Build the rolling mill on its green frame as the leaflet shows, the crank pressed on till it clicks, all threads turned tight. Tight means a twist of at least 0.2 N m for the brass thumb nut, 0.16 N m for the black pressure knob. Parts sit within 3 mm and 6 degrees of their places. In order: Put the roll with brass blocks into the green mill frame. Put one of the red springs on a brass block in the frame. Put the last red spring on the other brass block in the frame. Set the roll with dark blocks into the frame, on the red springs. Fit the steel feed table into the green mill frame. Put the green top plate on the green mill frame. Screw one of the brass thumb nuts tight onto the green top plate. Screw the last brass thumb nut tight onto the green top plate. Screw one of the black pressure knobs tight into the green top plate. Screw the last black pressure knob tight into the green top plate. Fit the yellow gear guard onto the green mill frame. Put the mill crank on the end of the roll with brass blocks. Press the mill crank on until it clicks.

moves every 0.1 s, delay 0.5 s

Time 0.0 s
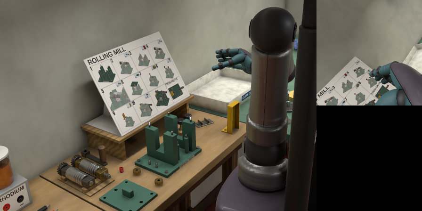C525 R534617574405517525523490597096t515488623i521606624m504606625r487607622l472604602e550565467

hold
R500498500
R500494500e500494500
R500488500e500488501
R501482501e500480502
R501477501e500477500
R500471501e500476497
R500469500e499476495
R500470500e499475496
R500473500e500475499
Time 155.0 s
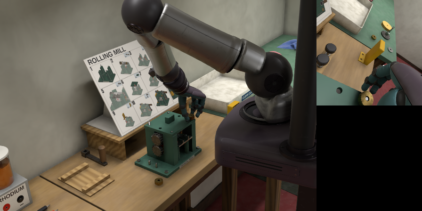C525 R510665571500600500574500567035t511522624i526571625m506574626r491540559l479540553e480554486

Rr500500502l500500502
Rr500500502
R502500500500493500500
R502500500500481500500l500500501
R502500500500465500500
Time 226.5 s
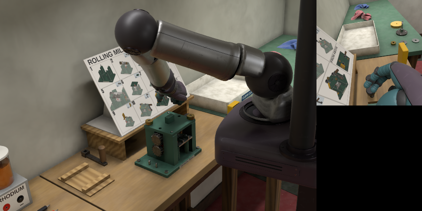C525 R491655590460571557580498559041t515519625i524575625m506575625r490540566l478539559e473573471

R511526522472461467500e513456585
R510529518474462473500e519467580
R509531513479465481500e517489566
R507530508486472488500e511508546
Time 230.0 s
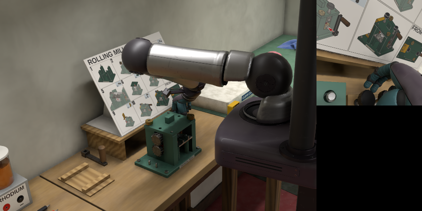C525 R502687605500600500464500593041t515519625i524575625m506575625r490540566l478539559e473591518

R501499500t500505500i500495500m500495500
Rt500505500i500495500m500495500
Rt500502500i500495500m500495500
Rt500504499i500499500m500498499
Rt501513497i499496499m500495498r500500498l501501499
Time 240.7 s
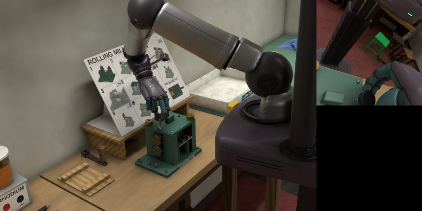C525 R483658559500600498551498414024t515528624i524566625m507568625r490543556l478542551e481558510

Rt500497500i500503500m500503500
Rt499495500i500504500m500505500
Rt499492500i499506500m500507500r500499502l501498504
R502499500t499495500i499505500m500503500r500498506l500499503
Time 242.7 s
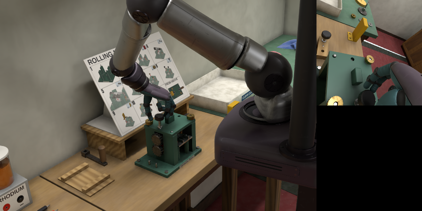C525 R482658558499600499586501551039t515519625i524573625m507574625r490540565l479539559e485546482

R502500499500428501500e508490526
R502500499500428501500
R502500498499428501500e501501550
R502499499499428501500
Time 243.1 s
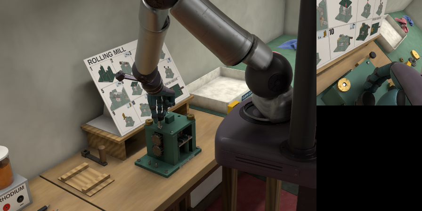C525 R482657558500600500516500599039t515519625i524573625m507574625r490540566l479539559e493537477

R503499499499428501500e498511559
R504499500499428501500
R504499500499428501500
R504499500498428501500e492525543
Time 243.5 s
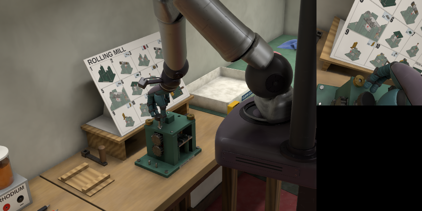C525 R482658558501600501435500576039t515519625i524573625m507574625r490540566l479539559e495535488

R504499501498428500500
R503500501499428500500
R503499501499428500500
R502499500499428500500
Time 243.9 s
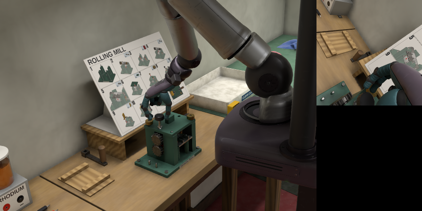C525 R482658558501600501400501499039t515519625i524573625m507574625r490540566l479539559e494539507

R502499501499428500500
R501500500499428500500
R501500500500429500500
R500500500500431500500
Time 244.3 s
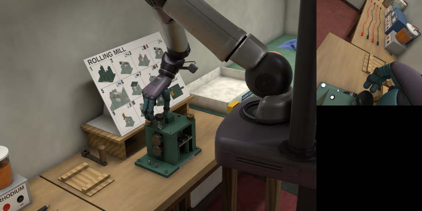C525 R482658558500600501436501423039t515519625i524573625m507574625r490540566l479539559e490548516

R500499500500438499500
R500499500500449499500e487506471
R501499500500468499500
R501499500500485500500
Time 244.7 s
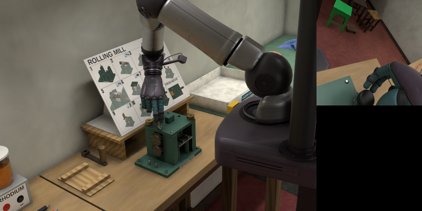C525 R482658558499600500518500402039t515519625i524573625m507574625r490540566l479539559e485554516

hold
R501500500
hold
Rt500506500i500495500m499495500
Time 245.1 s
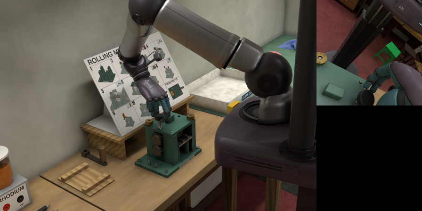C525 R482657558500600500573500432039t515519625i524573625m507574625r490540566l479539559e481556507

hold
Ri500494500m500495500
Rt500505500i500494500m500495500
Rt500505500i500499500m500495500
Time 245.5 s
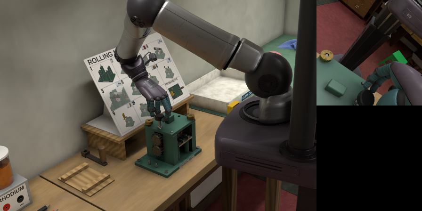C525 R482657558500600500576500435039t515519625i524573625m507574625r490540566l479539559e481556506

Rt500505500m500498500
Rt500505499i499495499m500498499
Rt501509497i499492498m500496498r500500497l500500498
R502500500500502500500t501509497i499491498m500495498
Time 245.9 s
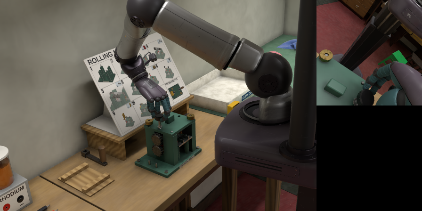C525 R482657558500600500576500435028t515525625i524568626m506568625r490540566l479539559e481556506

R502500500500514500500t501510497i499491498m500494498r500500497l501500497
R502499500500530500500r500500497
R502499501500548500500t501511498l501501498
R502500501500561500500r500500497l500500498
R502500501500569500500
R502499500500572501500t503513497m500495498r500501497l500500498
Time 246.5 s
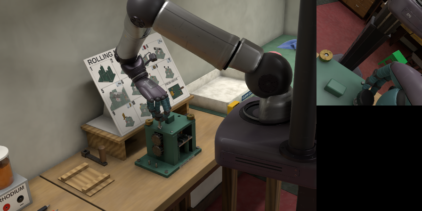C525 R482658558500600500575500433025t515527624i524567626m506567625r490540563l478539557e481556506

R502499500500572501500t504515496i498492498m500494498l500501498
R502499500500572501500t504516496i498491498m500493498r500501498l500501498
R501500500500572500500r500501498l500501498
R501500499500572500500
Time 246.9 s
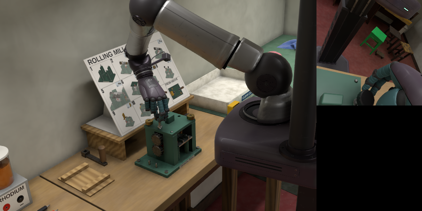C525 R482658558501600500526500403024t514527624i525566626m506566625r490540560l479540555e484555514

R501499499500572500500t503514496i498492498m499494498r500501499l500501499e508477476
R502499499500572500500t503516496i498491498r500501499
R501500499500572500500r499502499
R501500499501572500500i499492498m500495498e506479451
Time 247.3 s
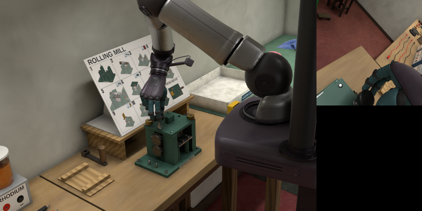C525 R482658558500600500443500418024t514527624i524566626m507566625r490541558l478541552e489549516

R501500499501572500500
R501500498501572500500e503488439
R501500498501572500500
R501500499500572499500
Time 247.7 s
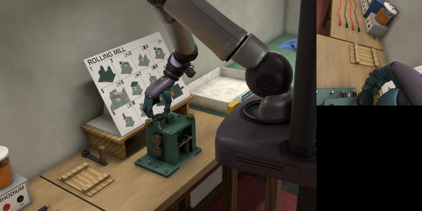C525 R482658558500600499400500490024t515526625i524566626m506565625r490542556l478542551e492541507

R500500499500572499500
R500499499500572499500e496507473
R499500499501572499500
R499500499500571499500e483518499
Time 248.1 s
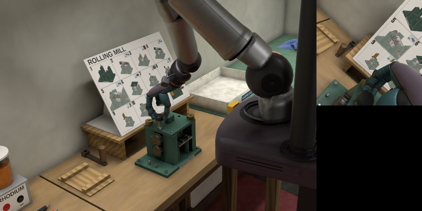C525 R483658558500600499429500570024t514526625i524565626m506565625r489543556l478542551e494536488

R499500499500571499500
R499500500500571499500
R499500500500572499500
R499500500499572500500e477529539
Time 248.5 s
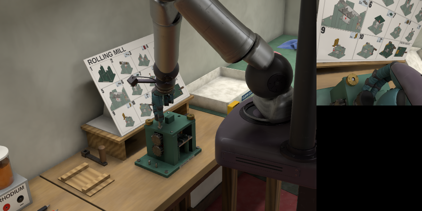C525 R483658558499600499508501600024t514526625i524565626m506565625r489543556l478542551e494537477

R499500501499572500500
R500500501499571500500t505517495i498491497
R500500501499571500500
R500500501499570500500
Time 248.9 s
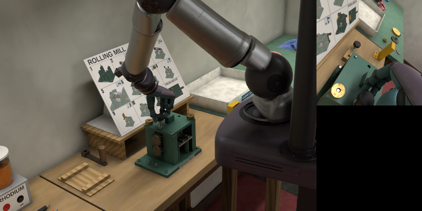C525 R483658558500600501581500559024t514526625i524565626m506565625r489543556l478542551e485546482

R501499502499562500500t503516496
R501499502499550500500
R501499501499531501500
R501499501500515501500
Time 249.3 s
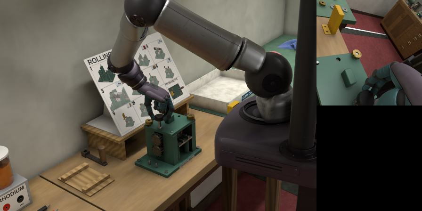C525 R482658558500600501597500476024t515527625i524566626m506565625r489543556l478542551e480554497

Rt502514497i498491498m500496499
R501499501500501500500
hold
Rm500495498
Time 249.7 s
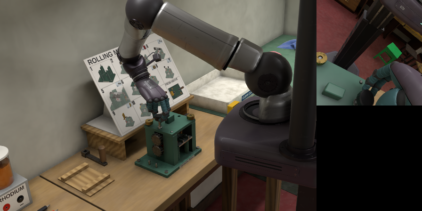C525 R482658558501600500558500418024t516527625i524566626m506565625r489543556l478542551e481557509

R501500500
hold
Rt502511497i499492498m500496499
R502500501
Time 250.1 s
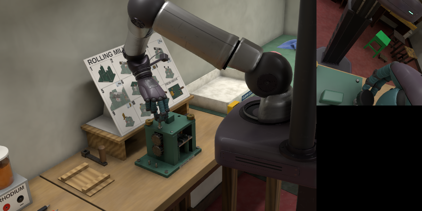C525 R482658558500600500551500414024t515527625i524567626m506566625r489543556l478542551e481557510

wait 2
Rt501506499i499496499m500498499
Rt500500501i500499500m500499500
Rt500498500i500502500m500502500
R501500500t500496500i500504500m500504500
Rt500492499i500508499m500508499r500499502l500499501
R501500500t500494499i500506499m500508499r501496504l500500503
Ri500503500m500504500r500499505l500499504
Rm501500500r500499503l501498506
R501500500500492500500i499499500r500501505
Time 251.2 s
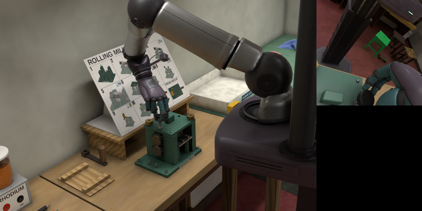C525 R482658558500600500551500414029t515525625i524569626m506569626r489543556l478542551e481557510

R501500499500479500500l501500502
R501500499500461500500t500500501l501500502
R501499499500446500500r500500502
R501499499500435500500t500501500
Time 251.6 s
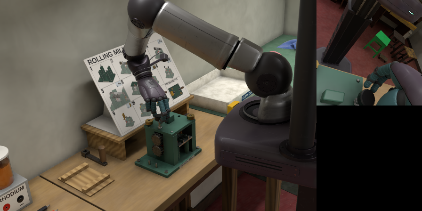C525 R482658558500600500551500414041t515519624i524575626m506575625r490541561l478540555e481557510

R501498499500431500500r500499501
R501499499500429500500r500499501
R501499500500429500500
R501499500501428500500
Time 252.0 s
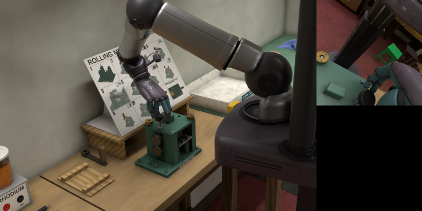C525 R482658558500600500580500440040t515519625i523574625m507574625r490541565l479539559e480556504

R501499500501428500500
R502499499501428500500
R502499499500429500500
R502499499500429500500
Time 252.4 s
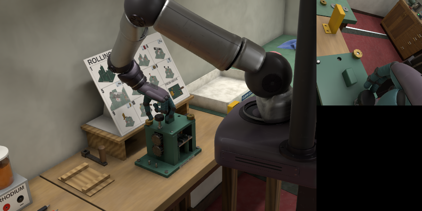C525 R482658558500600499598500519039t515520624i523574625m507574625r490540566l479539559e482550488

R502500500500429500500
R502500499500429501500
R502500499500429501500e502496525
R502499499500429501500
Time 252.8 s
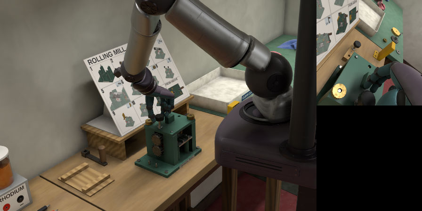C525 R482658558500600500549500587039t515520624i523574625m507574625r490540566l479539559e491540478

R503500498499429501500e496506549
R503500499499429501500
R503499500499429501500e495514558
R503499500499429502500
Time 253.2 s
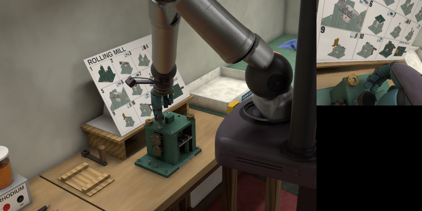C525 R482658559501600500467500594039t515520624i523574625m507574625r490540566l479539559e495536482

R504499500498429501500
R504499500498429501500e493525541
R504499501499429500500
R503500501499429500500
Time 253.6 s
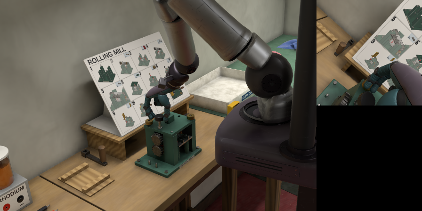C525 R482658558501600501407501536039t515520624i523574625m507574625r490540566l479539559e493538498

R502499501499429500500
R502499501499430500500
R502499500499430500500
R501500500499430500500
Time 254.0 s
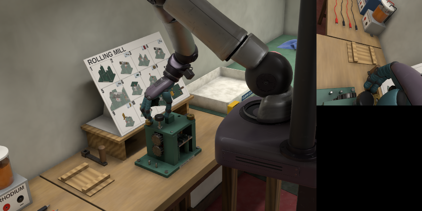C525 R482658558500600501412500453039t515520624i523574625m507574625r490540566l479539559e490546513

R500500500500429500500
R500500500500434500500
R500499500500444500500
R501499500500460499500
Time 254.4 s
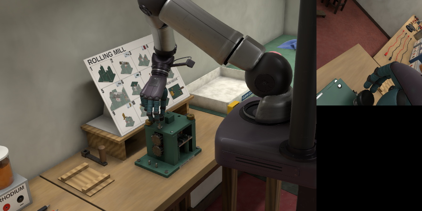C525 R482658558500600500477500403039t515520624i523574625m507574625r490540566l479539559e487553517

R501499500500478499500
hold
R501500500500498500500
hold
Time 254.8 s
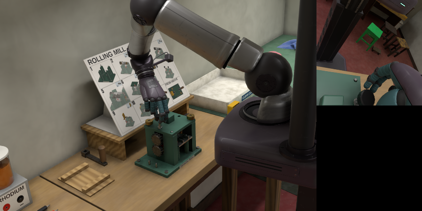C525 R482658558499600500554500416039t515520624i523574625m507574625r490540566l479539559e482556510

hold
Rt500504500i500495500m500496500
hold
Rt500504500i500495500m500496500
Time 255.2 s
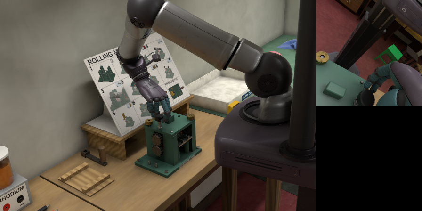C525 R482658558500600500569500428039t515520624i523574625m507574625r490540566l479539559e481556507

Rt500504500i500495500m500496500
Ri500495500m500496500
Rt500504500i501500500m500496500
Rt500501500i500498500m499500500
Rt501507499i499495499m499498499r500500499l500500499
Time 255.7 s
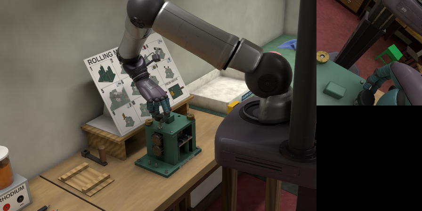C525 R482658558500600500569500428031t515524624i523569625m507570625r490540566l479539559e481556507

Rt501511497i499492498m500495498r500500497l500500497
Rt501509498i499494498m500496499
R501499500500507500500t501509498i499492498m500495499r500500497
R501499500500521500500r500500497l501501498
R502499500500539500500l501501498
R502500500500555500500r500500497l501501498
